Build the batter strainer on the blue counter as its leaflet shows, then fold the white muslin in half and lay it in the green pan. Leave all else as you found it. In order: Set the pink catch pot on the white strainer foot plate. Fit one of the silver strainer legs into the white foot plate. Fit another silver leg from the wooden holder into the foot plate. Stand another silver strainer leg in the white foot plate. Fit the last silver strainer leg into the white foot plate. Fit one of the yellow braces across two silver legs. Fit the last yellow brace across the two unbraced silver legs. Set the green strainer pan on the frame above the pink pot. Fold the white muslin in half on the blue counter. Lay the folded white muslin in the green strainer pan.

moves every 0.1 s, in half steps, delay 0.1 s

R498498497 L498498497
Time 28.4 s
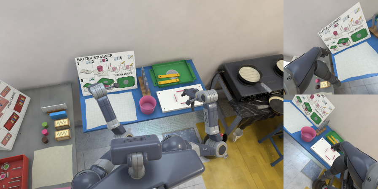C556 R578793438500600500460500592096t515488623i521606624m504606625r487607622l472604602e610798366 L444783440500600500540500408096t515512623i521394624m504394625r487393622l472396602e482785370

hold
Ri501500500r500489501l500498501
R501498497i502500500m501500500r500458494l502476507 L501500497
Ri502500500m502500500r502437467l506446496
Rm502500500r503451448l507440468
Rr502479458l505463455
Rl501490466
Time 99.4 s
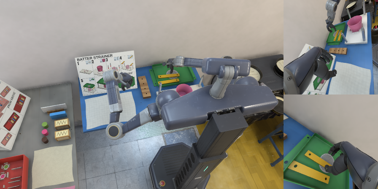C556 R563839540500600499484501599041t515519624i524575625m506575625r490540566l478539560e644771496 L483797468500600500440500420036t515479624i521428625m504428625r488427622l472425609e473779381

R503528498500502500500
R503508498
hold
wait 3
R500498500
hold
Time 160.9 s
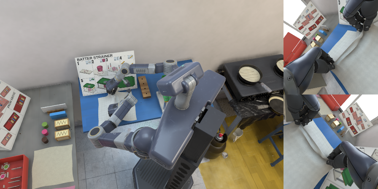C556 R455841487498600505411501453000t514537626i519551626m505550626r487547622l472549610e555784500 L462841443500600496599500486000t515460626i521446627m503448626r487453622l473451610e449784374

R501476497 L501480497
hold
hold
hold
L501498497
R502496499 L501496497
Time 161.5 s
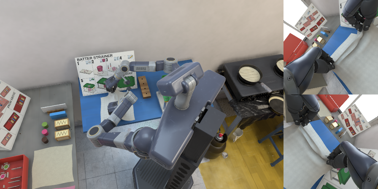C556 R455836487498600505411501454000t514537626i519551626m505550626r487547622l472549610e555781501 L462837443500600496599500486000t515460626i521446627m503448626r487453622l473451610e448783375

R500476500 L502478496
R500450500 L502452496e490476507
R501430502 L501430494498500501500e487466509
R501418502 L503420493e486456512
R509416496500502500500 L505418489497504499500e480434509
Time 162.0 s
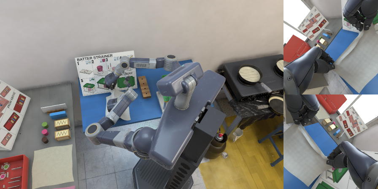C556 R455825487498600505412501453000t514537626i519551626m505550626r487547622l472549610e555777503 L462825443499600495599500486000t515460626i522446627m503448626r487453622l473451610e447778376

R519418489500508500500 L506420484499508498500e475416502
R536420478500518500500 L507422478500518500500e470406484
R550422466500530500500e541456518 L509424470500530500500e473404467
R559426458500534500500e544454516 L510424464500534500500e476402454
R562428453500536500500e539454512 L510426464500536500500e485402445
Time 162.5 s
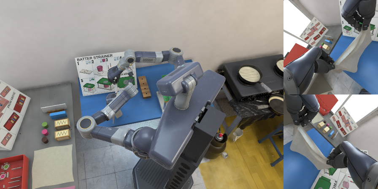C556 R463803482498600505405500469000t514537626i519551626m505550626r487547622l472549610e561766508 L464803438498600495595500469000t515460626i522445627m503448626r487453622l473451610e440756374

R564428452499536498500e528452510 L510428464500536500500e488426440
R565428454499534498500e522448507 L511430466499536498500e492454438
R563430455499534498500e514444507 L509430467499536498500e493472437
R562430453499536498500e507438503 L508428466500534500500e496480437
R562428453499536498500e499432498 L510430464500534500500e498484436
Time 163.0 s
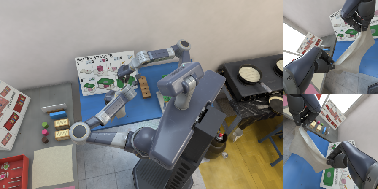C556 R481784469500600505400500502000t514537626i519551626m505550626r487547622l472549610e570752510 L466783429497600496579500439000t515460626i522445627m503448626r487453622l473451610e437738358

R563430455499534498500e494430494 L511432466500534500500e500490440
R554442461499528498500e484452494 L508442473500528500500e500498454
R539458471501520497500e473480496 L505458479499522498500e499502467
R522476485501512497500e478492500 L501476487499512498500
R509492496e491500501
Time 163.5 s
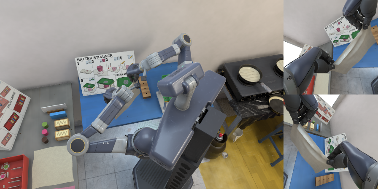C556 R494768459501600505404499528000t514537626i519551626m505550626r487547622l472549610e567738509 L468768422496600497560500420000t515460626i522445627m503448626r487453622l473451610e437735344

hold
hold
hold
hold
B497498494
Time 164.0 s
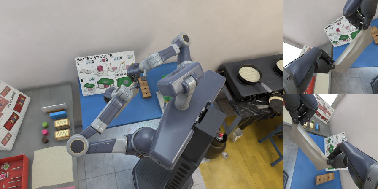C556 R494768459501600505404500529000t514537626i519551626m505550626r487547622l472549610e566738509 L469768422496600497560500420000t515460626i522445627m503448626r487453622l473451610e437735343

B491495483
B484492471
B479489460
B473486449
B468484441
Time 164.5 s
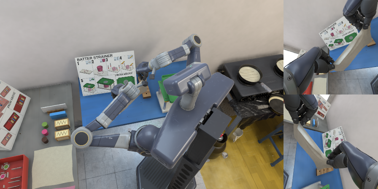C556 R511768464502600505408500539000t514537626i519551626m505550626r487547622l472549610e584737507 L481768429496600498551500414000t515460626i522445627m503448626r487453622l473451610e441735352

B465483434
B462482429
B460481426
B459481424
B459481424
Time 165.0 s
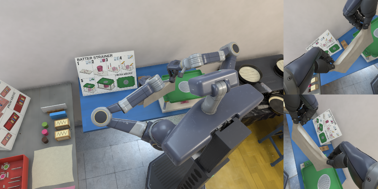C556 R557768468503600504421500562000t514537626i519551626m505550626r487547622l472549610e636738491 L520768442495600499527500404000t515460625i522445627m503448626r487453622l473451610e460735378

B461481427
B464482432
B467484439
B471486447
B477489456
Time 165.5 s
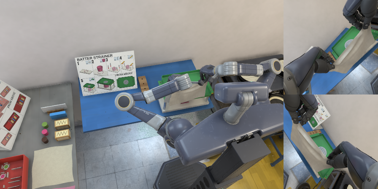C556 R603768460504600503440500580000t514537626i519551626m505550626r487547622l472549610e686738460 L559768445495600500501500400000t515459625i522445627m503448626r487453622l473451610e485735399

B483491466
B489494478
B495497490
hold
hold
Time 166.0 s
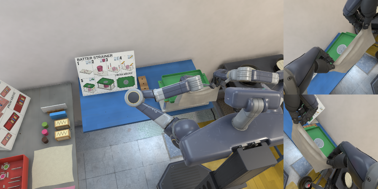C556 R617768454504600503448500585000t514537626i519551626m505550626r487547622l472549610e703738444 L573768443495600500492500400000t515459625i522445627m503448626r487453622l473451610e497735405

hold
hold
hold
hold
hold
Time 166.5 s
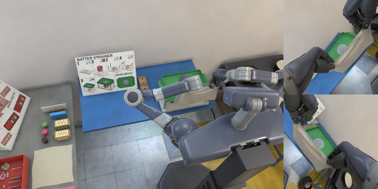C556 R617768454504600503448500585000t514537626i519551626m505550626r487547622l472549610e703738444 L572768443495600500492500400000t515459625i522445627m503448626r487453622l473451610e497735405

hold
R499500498500500500500 L499500498500500500500
hold
hold
hold
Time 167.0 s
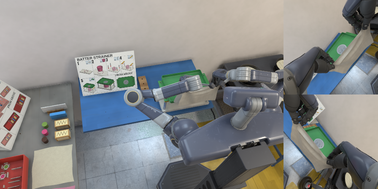C556 R616768454504600503448499585000t514537626i519551626m505550626r487547622l472549610e703738444 L572767443495600501491500400000t515460625i522445627m503448626r487453622l473451610e497735405

hold
hold
hold
hold
hold
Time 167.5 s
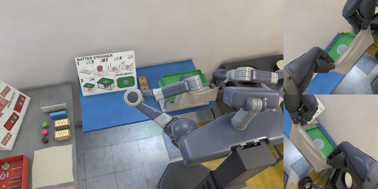C556 R616768454504600503448499585000t514537626i519551626m505550626r487547622l472549610e703738444 L572767443495600501491500400000t515460625i522445627m503448626r487453622l473451610e497735405

hold
hold
hold
hold
hold
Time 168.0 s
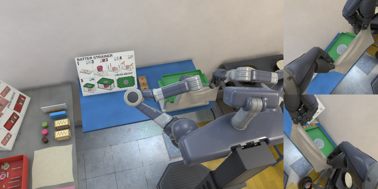C556 R616768454504600503448499585000t514537626i519551626m505550626r487547622l472549610e703738444 L572767443495600501491500400000t515460625i522445627m503448626r487453622l473451610e497735405

hold
hold
hold
hold
hold
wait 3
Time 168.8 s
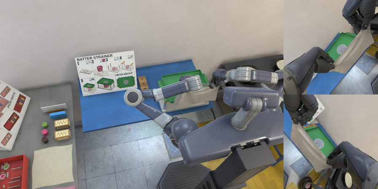C556 R616768454504600503448499585000t514537626i519551626m505550626r487547622l472549610e703738444 L572767443495600501491500400000t515460625i522445627m503448626r487453622l473451610e497735405

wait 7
R492492524 L490494524
R483484553499500498500 L480488552
R475484577499502498500 L471486578e497508499
R471486592 L467488595500500500500e504508507
R472490598 L467492602e509508513
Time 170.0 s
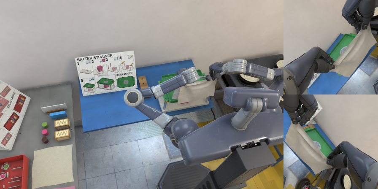C556 R612765467504600502449500586000t514537626i519551626m505550626r487547622l472549610e700737447 L568765456495600500491500400000t515460625i522445627m503448626r487453622l473451610e496736405

R476494601 L470498602
R477498602e466506521 L473500603
R479502604e463504520 L474502604
R479502604e457508522 L474504604
R479506604e454508521 L473508603
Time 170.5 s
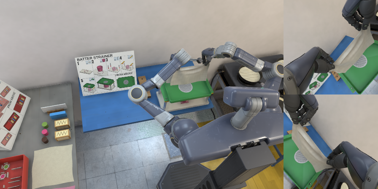C556 R605764495504600502449500586000t514537626i519551626m505550626r487547622l472549610e690738452 L561764485495600500490499400000t515459625i522445627m503448626r487453622l473451610e501738412

R480514598e451512521 L475516599
R481522593e449516520 L475522594
R481530590e445516518 L477532591
R484538583e445520515 L478540582
R488550561e460526512 L482552563
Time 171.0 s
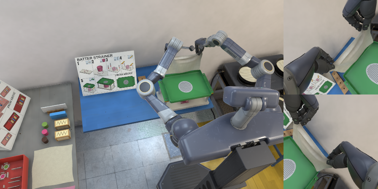C556 R599769521504600502449501586000t514537626i519551626m505550626r487547622l472549610e676740458 L555769511496600500490499400000t515460625i522445627m503448626r487453622l473451610e512740421

R494560533 L489562537
R501568502 L497570502
R509572474503500501500 L502574474
R513564455504500499500 L507566454504498502500
R515558444504500499500e543532488 L510560443507498503500
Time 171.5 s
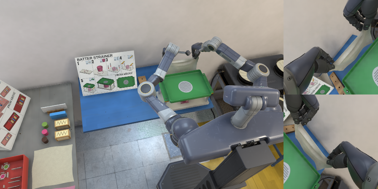C556 R598786525504600503449499586000t514537626i519551626m505550626r487547622l472549610e674749459 L554786515495600501491500400000t515459625i522445627m503448626r487453622l473451610e514749423

R516554438506500501500e546530486 L511556437e465532470
R516552438e544530482 L512554436503500501500e468526471
R516548438503500501500e536526483 L512548436503500501500e471526471
R516544438 L512544436501500502500e478528474
R516536438 L511540437501498502500e482524476
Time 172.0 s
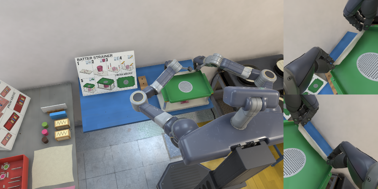C556 R602800508503600508449495586000t514537626i519551626m505550626r487547622l472549610e687757454 L558799498494600506490505401000t515460625i522445627m503448626r487453622l473451610e503757414

R516532438500498500500 L512534439e482518476
R516530438 L512530439
R516526438502500499500 L511528437
R517526440 L512528436
R515526439 L512528436501500502500
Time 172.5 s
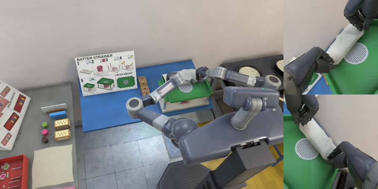C556 R606808492502600509449493586000t514537626i519551626m505550626r487547622l472549610e695763449 L562807482494600507491506401000t515460625i522445627m503448626r487453622l473451610e498763407

R516528438e518516483 L511528437e488516479
R516526441e518514483 L512528439e490514482
R513524445e514516485 L511526444e494516485
R513520455e511514488 L507522454e498516487
R508512473 L505514472e498508494
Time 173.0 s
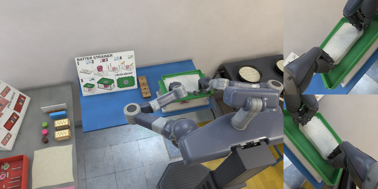C556 R609814476502600509449493586000t514537626i519551626m505550626r487547622l472549610e700768445 L565814467494600508490507401000t515460625i522445627m503448626r487453622l473451610e495768401

hold
hold
hold
Rt503521493i501489496m500496498r500502500l500501500 Lt501481493i499512495m502506497r500499500l499498500
Rt502510496i502501500m499503499r500508500l500504500 Lt501493497i499504498m501498499r500492500l498493501
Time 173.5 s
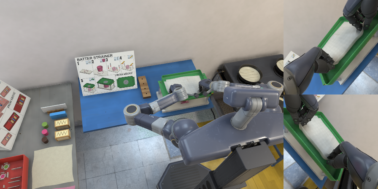C556 R610815474502600509449493586000t514537626i519551626m505550626r487547622l472549610e701769443 L566815465494600507490507401000t515460625i522445627m503448626r487453622l473451610e495769400

Rt501497498i501509500m499511500r499514500l499514500 Lt500506499i499491500m501490499r500486500l499488500
Rt500492499i500513500m500512500r500515500l500516500 Lt499511499i499490499m500489499r500489500l500487500
Rt499489499i499512498m500511500 L499500498t499513499i500491499m500490500r501492499
Rt499493500i500507499m500505500r501505500 Lt500508500i500496499m500496500r500494500l501493499
Rt500498500i500502500 Lt500503500i500499500
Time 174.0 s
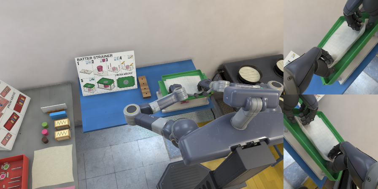C556 R610815475503600509449494586019t515530624i521564625m504564625r487564622l472566610e701769444 L565815465493600507491506401019t515470624i521436625m504436625r488439621l472436610e495769400

hold
Lt500499500i500501500
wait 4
R501500497
hold
R502500499
hold
hold
R499482496t500496500i500504500m500504500r500504500l500505500 L502482496497500499500t500505500i500495500m500495500r500495500l500496500
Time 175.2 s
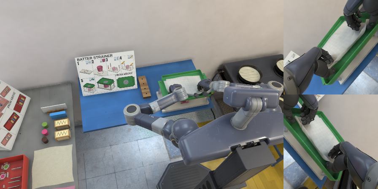C556 R610816475503600509449494586020t515529624i521565625m504565625r488565622l472566610e702769443 L565815464493600507491506401020t515471624i521436625m504436625r487435622l472433609e495769400

R500464493497500499500t500488500i500512500m500512500r500513500l501512500 L503464493t500513500i500487500m500487500r500487500l500487500
R500452490494500499500t500480500i500520500m500515500r500520500l499520500 L503452491494500499500t500521500i500479500m500481500r500480500l499480500
R504444488494500499500t500483500i500517500m500516500r500516500l501514500e498462511 L503444486494500499500m500484500l501486501
R505432487496500498500m500511500r500510500 L502432484494500499500r500491499l501494500
R510422483496500498500l501503499 L497424481494500499500l501498500e497456507
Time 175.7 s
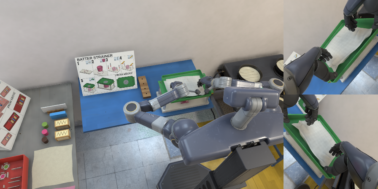C556 R611806473504600506449497586055t515512625i521583626m504580626r488583622l472586610e701764445 L566806463494600504491503400057t515489624i521416625m504417625r487416622l472413609e494764402

R523420484 L483422475l500498499e486454490
R537424487497500499500t500499500 L472424473e480458477
R537438490 L470438474l499497499e483470475
R532456493 L475456481l499496499
R518478498 L484480491
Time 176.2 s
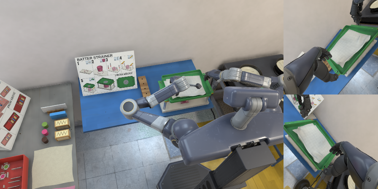C556 R617786470504600503449499586064t515507624i521586626m504586625r488587622l473588609e706753443 L561786457495600501491501400064t515493624i521414625m504414625r487413621l473413610e491753399

R504494499
L500500500l500501500
Ll500501500
Ll500501500
hold
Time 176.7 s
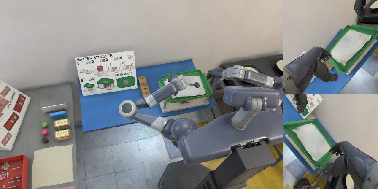C556 R620783470505600503449500586064t515507624i521586626m504586625r488587622l473588609e707752442 L559783456495600501491500400064t515493624i521414625m504414625r487413621l472411609e490753397

hold
hold
hold
hold
hold
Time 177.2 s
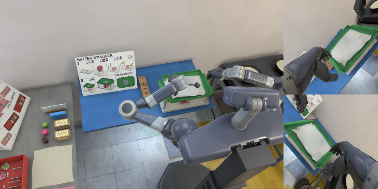C556 R620783469505600503449500586064t515507624i521586626m504586625r488587622l473588609e707752442 L559783456495600501491501400064t515493624i521414625m504414625r487413621l472411609e490753397

hold
hold
hold
hold
hold
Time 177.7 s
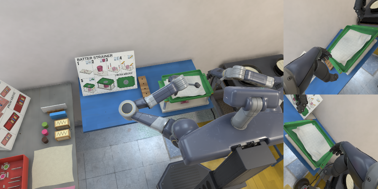C556 R620783469505600503449500586064t515507624i521586626m504586625r488587622l473588609e707752442 L559783456495600501491501400064t515493624i521414625m504414625r487413621l472411609e490753397

done
